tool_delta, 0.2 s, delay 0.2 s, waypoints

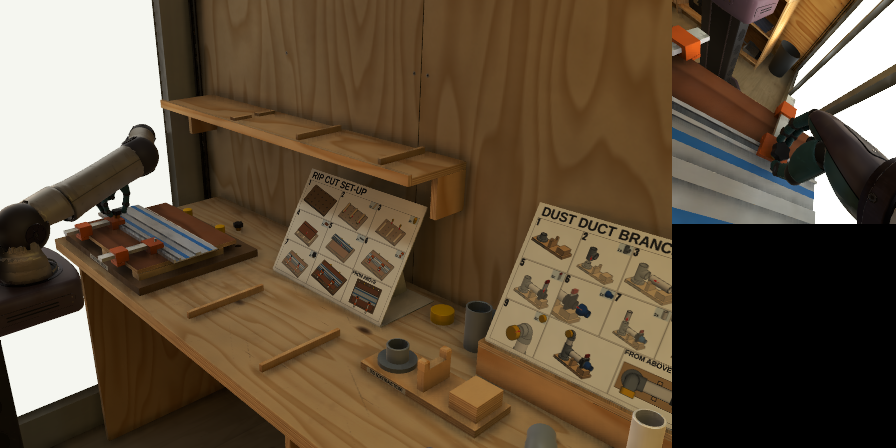R -666 710 1892, 0 100 0, -79 0 -62, 29, tips 16 24 125, 23 68 126, 7 68 125, -10 40 66, -22 39 60. Base. Camera 811, 0 37 93, 100 1 0

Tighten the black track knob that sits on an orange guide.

R500500500500500500482t499505500i500494500m500495500r500500499l501500499 B500500500
